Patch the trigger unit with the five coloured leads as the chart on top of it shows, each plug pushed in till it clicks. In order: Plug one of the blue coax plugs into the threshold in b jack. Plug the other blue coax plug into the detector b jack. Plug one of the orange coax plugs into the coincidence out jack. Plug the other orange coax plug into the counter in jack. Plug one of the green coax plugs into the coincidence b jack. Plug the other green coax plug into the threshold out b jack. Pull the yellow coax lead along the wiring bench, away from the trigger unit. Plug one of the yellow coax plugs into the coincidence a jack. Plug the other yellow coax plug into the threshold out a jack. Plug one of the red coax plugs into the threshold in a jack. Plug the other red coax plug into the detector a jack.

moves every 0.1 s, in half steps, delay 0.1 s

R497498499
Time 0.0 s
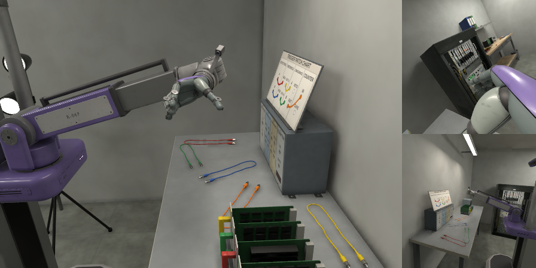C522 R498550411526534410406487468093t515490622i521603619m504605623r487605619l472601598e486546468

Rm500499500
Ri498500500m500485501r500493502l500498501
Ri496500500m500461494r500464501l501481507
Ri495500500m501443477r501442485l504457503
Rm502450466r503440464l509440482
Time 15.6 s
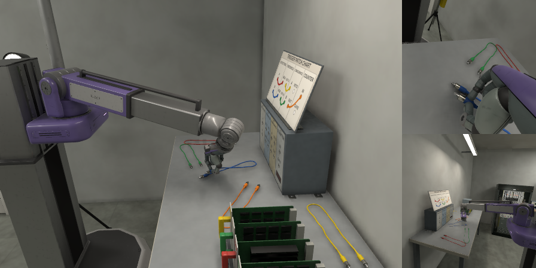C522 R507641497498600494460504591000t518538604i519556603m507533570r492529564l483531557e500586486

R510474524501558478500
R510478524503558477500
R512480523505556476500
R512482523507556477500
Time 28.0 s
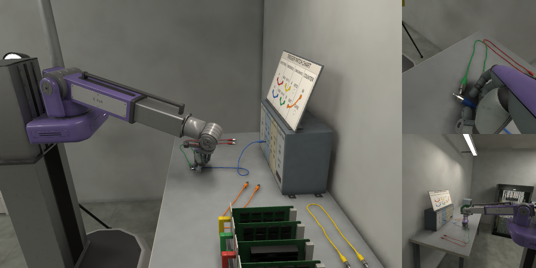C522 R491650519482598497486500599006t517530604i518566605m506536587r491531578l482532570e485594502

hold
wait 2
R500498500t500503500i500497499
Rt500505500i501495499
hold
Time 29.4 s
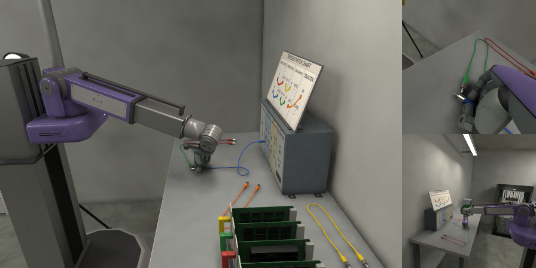C522 R491651519482598497486500599000t518536603i519556602m506536586r491531577l482532570e485596502

Rt503524483i505480485m500498496r500499496l502500496
R498504501m500498496r500499496l502500496
Rt503524482m500499496r500499496l501499496
Ri505480484m500499496r500499496l501499496
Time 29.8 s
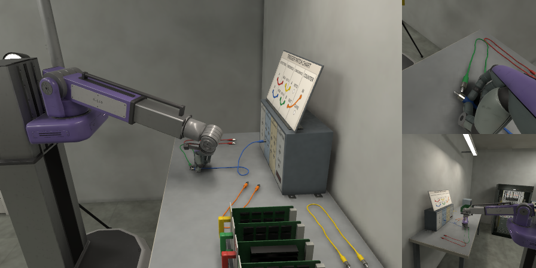C522 R491651519482598497486500599000t519537604i519555602m507533581r492530573l483531564e485596502

Rm500499496r500499496l500500496
Rm500499496r500499496
Rm500499496r500499496l500500498
Rm500500496r500500496l500501498
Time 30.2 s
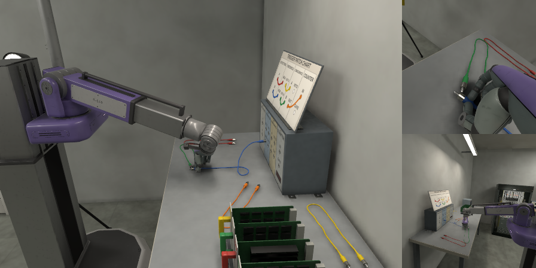C522 R491651519482598497486500599000t519538604i519555602m507532576r492529568l483531559e485596502

hold
hold
R500492500t502523481m500501497r500500497l501500500
R497484499
R498468501499502498500
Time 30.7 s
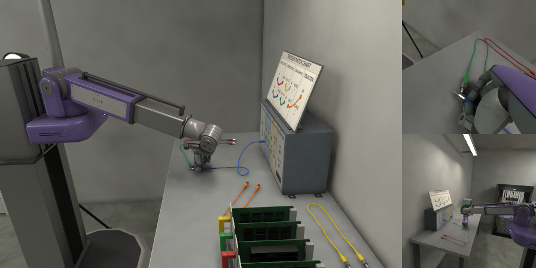C522 R491651519482598497486500599000t519538604i519556603m507532571r492529565l483531556e485596502

R501454502498506496500
R510448509497520488500
R519452514496534482500
R523462518497546477500
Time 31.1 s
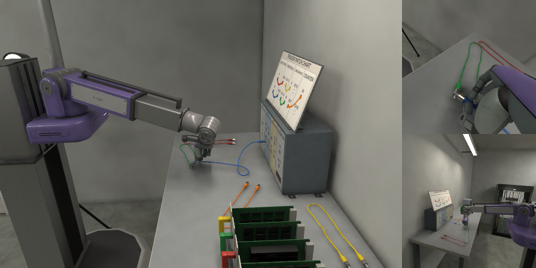C522 R492643520486599497493502600000t518538604i519556603m507533570r492528564l483531556e482588503

R527468521497552473500
R527476521499554472500
R529480522501556473500
R531484521504556474500
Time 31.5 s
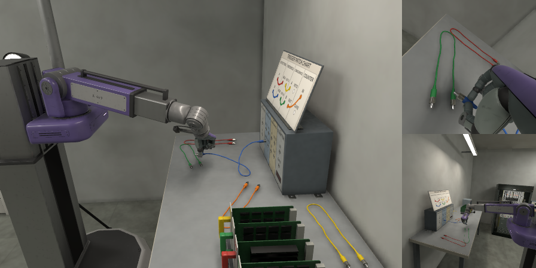C522 R498636524502600497528503596000t518538604i519556603m507533570r492528564l483531556e470581507

R531486521505556476500
R531488521507556477500
R532490523510556478500t502523480
R532490523513556479500
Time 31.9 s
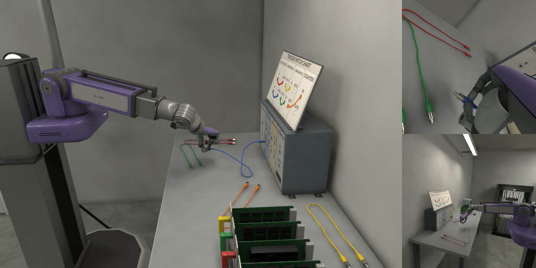C522 R506633529516599497563492578000t518538604i519556603m507533570r492528564l483531556e460581514

R534490522514556481500
R535490524517556484500
R535490524518556486500
R534490522518556486500
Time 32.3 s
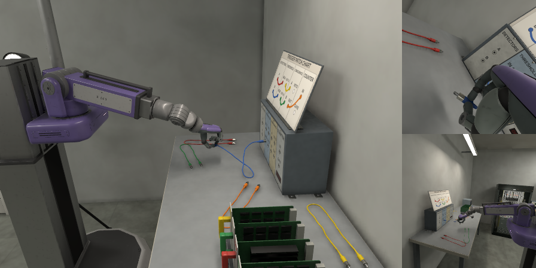C522 R513631533527596498586477546000t518538604i519556603m507533570r492528564l483531556e454583525

R534490522519558488500
R529492522519552489500
R527492521518546490500
R524492520517542493500
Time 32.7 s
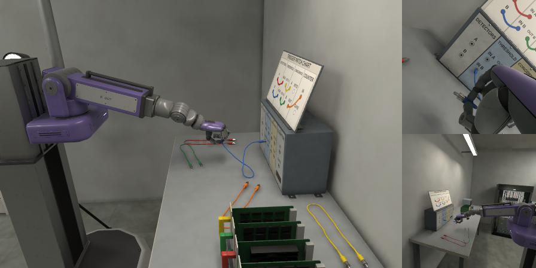C522 R520629538534594499594467506000t518538604i519556603m507533570r492528564l483531556e453585536

R522490521518542492500
R520490520518544492500
R521490519520546491500
R524490520523552492500
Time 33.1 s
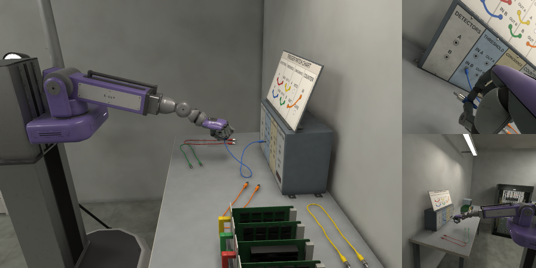C522 R525628543538593500589463474000t518538604i519556603m507533570r492528564l483531556e456585547

R527490521526554491500
R527488523526554491500
R527490523527554492500
R527492523528554494500t502523479
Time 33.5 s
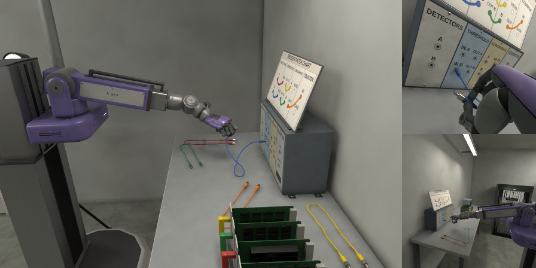C522 R531626547543590501571467438000t518538604i519556603m507533570r492528564l483531556e463585559

R530496524531554495500
R533498525531554495500
R539504524531552497500
R547514523531550497500
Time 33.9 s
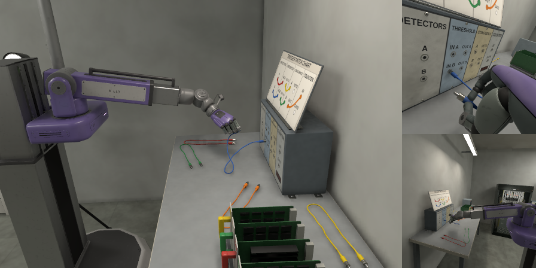C522 R537625553547588502540481410000t518538604i519556603m507533570r492528564l483531556e475583570

R556530519525542498500
R562542512517530499500
R554542505511516500500
R541532499
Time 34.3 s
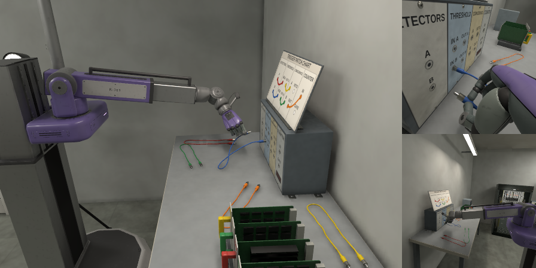C522 R549631557549587504511498401000t518538604i519556603m507533570r492528564l483531556e493585577

R523516499
hold
R499498498
hold
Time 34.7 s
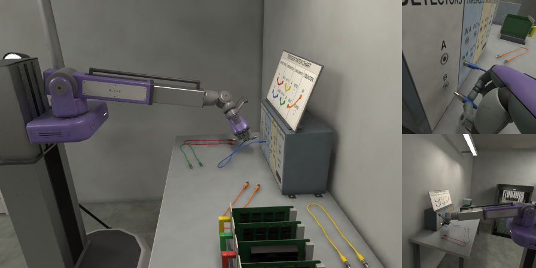C522 R555636557550587504508500400000t518538604i519556603m507533570r492528564l483531556e500589578

hold
hold
hold
R497496497
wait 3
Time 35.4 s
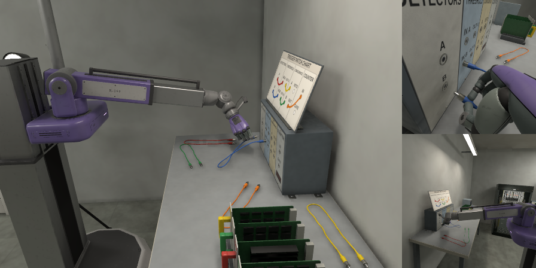C522 R554636557550587504509500400000t518538604i519556603m507533570r492528564l483531556e500589577

R506492499
R515486500
R517488499
R513494499
R511496500
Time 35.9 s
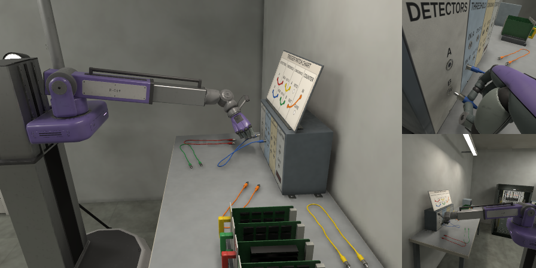C522 R557634557549587504509500400000t518538604i519556603m507533570r492528564l483531556e502587578

R511496500
R507498497
hold
hold
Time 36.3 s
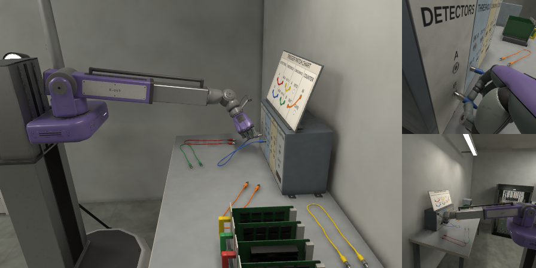C522 R559634557549587504508500400000t518538604i519556603m507533570r492528564l483531556e505587578

R502494499
R502490499t503523478
R502488499
R504488500
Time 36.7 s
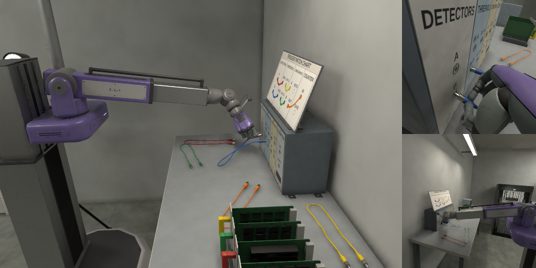C522 R559633557549587504508500400000t517538604i519556603m507533570r492528564l483531556e505587578

R507488501
R511488500
R513492501
R518494501
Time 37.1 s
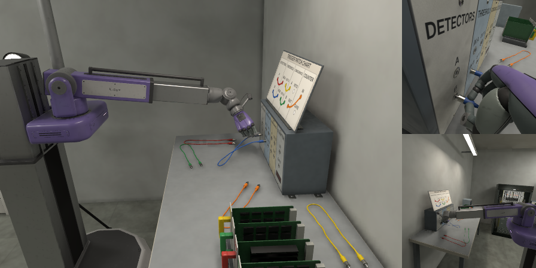C522 R560632557549587504508500400000t516539604i519556604m507533570r492528564l483531556e505586578

R518496501
R520496500t506522481i506478480
R520498500
R520500500
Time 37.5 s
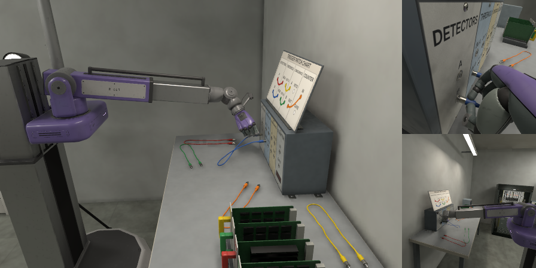C522 R561631557549587504508500400000t514539604i519557604m507533570r492528564l483531556e507585578

R518500501
hold
hold
R506498499t506518487i504482486r500500499
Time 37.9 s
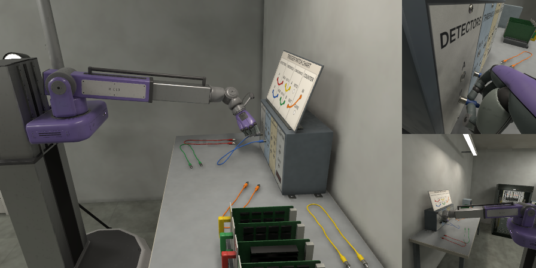C522 R562631557550587504508500400000t513539604i519557604m507533570r492528564l483531556e508585578

R499498498499500498500t502507496i501493496
Rt500499500i500501500r499500500l500500499
R499496498r499500500l500500499
R495488498t500499500r500500499l500500501
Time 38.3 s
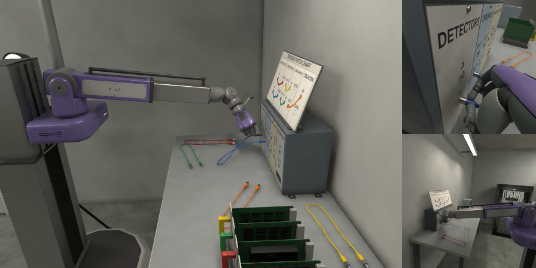C522 R562631557550586504508500400000t513538604i519558604m507533570r492528564l483531555e507585578

R485474496t500499499i500501500r501500500l500500501
R469458489498498501500t500496501i500503501
R455452478497494503500t501493500i499507501m500500504r500500503l500500502
R447456449492482506500t503493500i499507501m500501506r499499505l500500508
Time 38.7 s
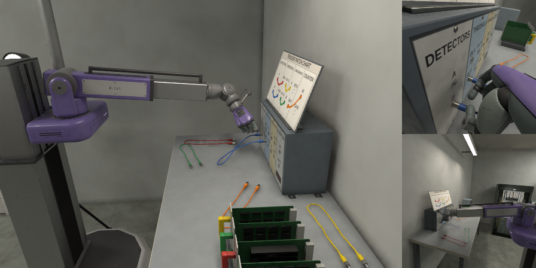C522 R558625556550587503509499400000t513535604i519560605m507533570r493528564l483531556e504581577

R444468417486472508500m500502509r499502509l500500510
R448484396482466510500t503499500m500502509r499501506l500501509
R456498388483464512500m500502506r500501504
R462510388485462511500t501500500r500501503l500501504
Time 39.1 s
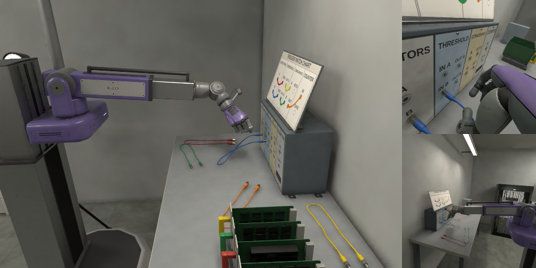C522 R547620539543590504529490405006t517530604i518566605m507535580r492529574l482531566e491576563

R466516386486462513500m500501503
R468518385489462514500r500501502
R470520386491460515500m499501503r500501502l500501502
R473526388491460515500
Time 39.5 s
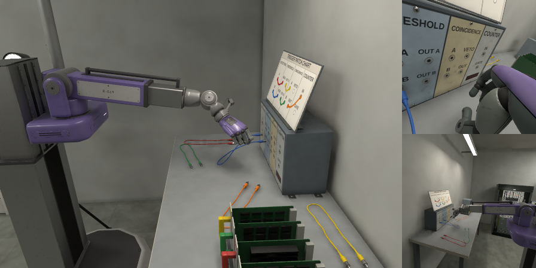C522 R541624516533594507555487418006t517529604i518566605m507536584r492531577l482532568e482578539

R475530389494460516500m500501502l500500502
R475534389496460517500m500500502
R476538390499458518500l500500501
R481542406501464517500
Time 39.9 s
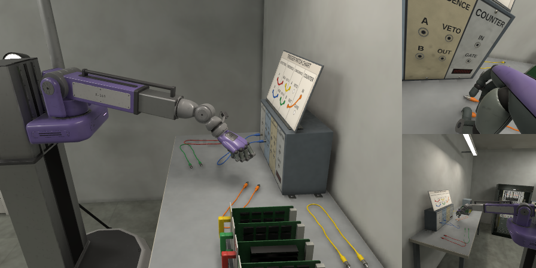C522 R535631493519597511577492437007t517529604i518566605m506536586r492531579l482532570e478580513

R486544423502470514500
R491542454501482508500
R494536481502492504500
R497522497
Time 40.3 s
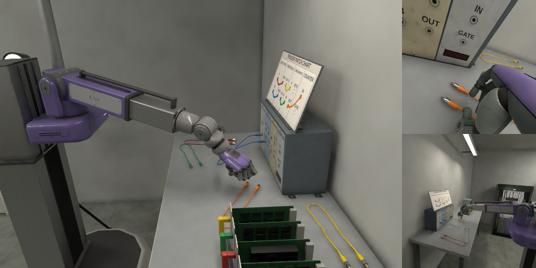C522 R533640479509598515588499452007t517529604i518566605m506536587r492531579l482532570e480586493

hold
hold
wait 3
R499498503
hold
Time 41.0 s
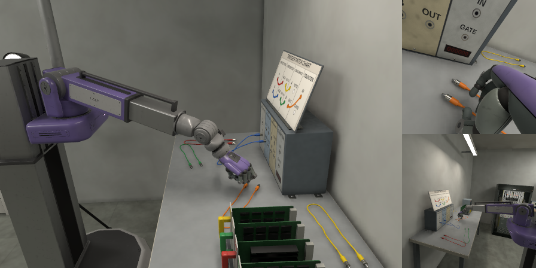C522 R533642479508598516588500452007t517529604i518566605m506536587r492531579l482532570e480588492

hold
hold
R508512509
R519524518
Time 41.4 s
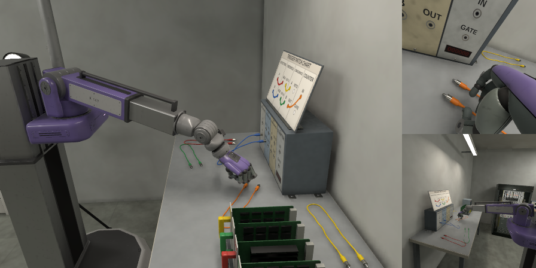C522 R533642480508598516588500452007t517529604i518566605m506536587r492531579l482532570e480588492

R518532516
R508532509
R502526504
R500518500
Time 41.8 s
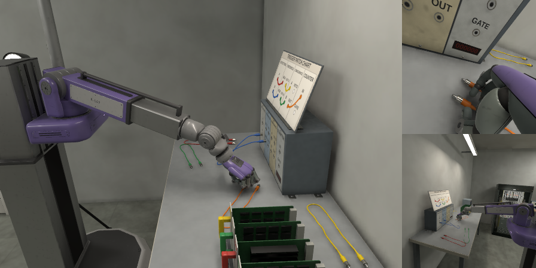C522 R536649483508598516588500452007t517529604i518566605m506536587r492531579l482532570e483594494

hold
R498502501
hold
hold
hold
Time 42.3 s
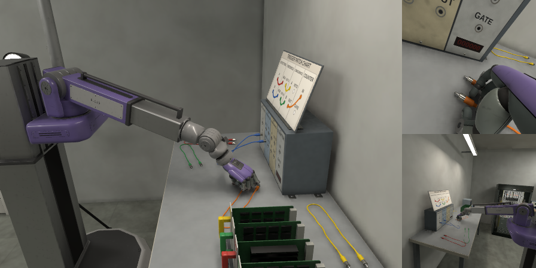C522 R536651483508598516588500452007t517529604i518566605m506536587r492531579l482532570e483596495

Rt500503500i500496499
Rt500505500i500495499
Ri500495499
Ri501495499
Ri501495499
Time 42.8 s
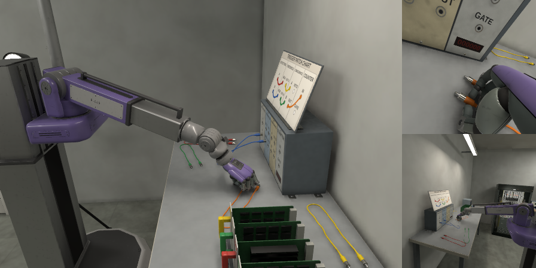C522 R536651483508598516588500452000t517534604i518561604m506536587r492531579l482532570e483596495

Rt500502500i500495499
Rt500503500i500495499
R497500499t501503498i501496498m500500499r500500499
R497504499t502513491i503488491m500499496r500499496l501499497
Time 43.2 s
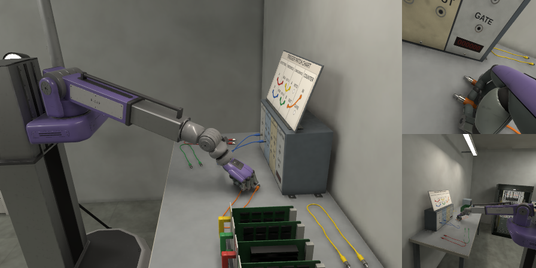C522 R536651483508598516588500452000t517535605i519557604m506536587r492531579l482532570e483596495

R500506500t503521485i505481484m500498496l501499496
R500504500t503522484i505480483m500498496r500499496l502499496
R500504500t503524483i505480484m500498496r500499496l502500496
Rm500499496r500499496l501500496
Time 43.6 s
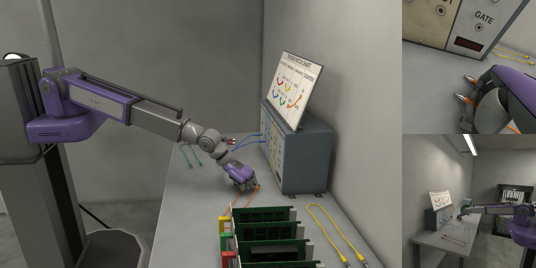C522 R536652483509598516588500452000t518537603i520555602m506534582r492530575l483531566e483596495

R500506500t503524482m500499496r500499496l501499496
Rm500499496r500499496l501499496
R500506500m500499496r500499496l501500496
Rm500499496r500499496
